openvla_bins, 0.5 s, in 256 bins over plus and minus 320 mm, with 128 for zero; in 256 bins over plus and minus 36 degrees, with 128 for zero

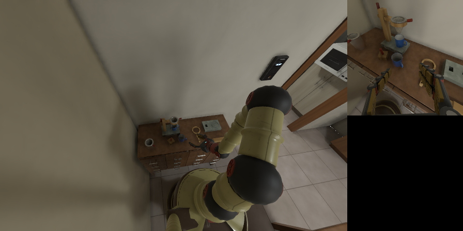R 173 198 943, -42 -6 91, 77 -55 32, 84. Camera 1020, 0 -59 -81

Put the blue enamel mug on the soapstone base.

106 127 144 121 112 124 163
